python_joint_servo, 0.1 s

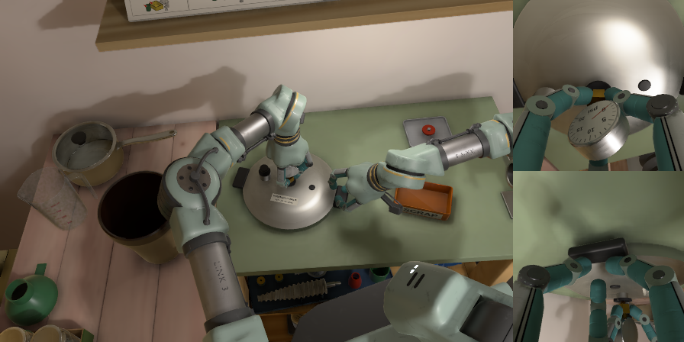R joints 89 42 -100 127 -147 73 159, 494 -94 40, 46 32 -83, -16 95 28, 19, tips 0 -17 146, 15 8 146, -15 9 147. L joints 103 7 -111 71 -98 91 -67, 565 9 68, 0 0 -100, -18 -98 0, 15, tips 0 15 145, 13 -7 146, -14 -8 146. Torso joints 248. Base. Camera -18 187 962, 57 -10 -82, -31 -95 -10
right.servo_j([1.551, 0.739, -1.745, 2.223, -2.571, 1.278, 2.780])
right.gripper.move(0.019)
right.move_thumb(0.000, -0.017, 0.146)
right.move_index(0.015, 0.008, 0.146)
right.move_middle(-0.015, 0.009, 0.147)
left.servo_j([1.798, 0.115, -1.937, 1.244, -1.716, 1.588, -1.175])
left.gripper.move(0.015)
left.move_thumb(0.000, 0.015, 0.145)
left.move_index(0.013, -0.007, 0.146)
left.move_middle(-0.014, -0.008, 0.146)
torso.move(0.248)
base.move(0.000, 0.000, 0.000)

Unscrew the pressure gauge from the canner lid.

right.servo_j([1.543, 0.740, -1.748, 2.217, -2.570, 1.273, 2.780])
right.gripper.move(0.023)
right.move_thumb(0.000, -0.023, 0.149)
right.move_middle(-0.016, 0.009, 0.146)
left.servo_j([1.779, 0.117, -1.903, 1.236, -1.757, 1.623, -0.479])
left.gripper.move(0.024)
left.move_thumb(0.000, -0.013, 0.126)
left.move_index(-0.022, 0.013, 0.113)
left.move_middle(0.021, 0.014, 0.114)
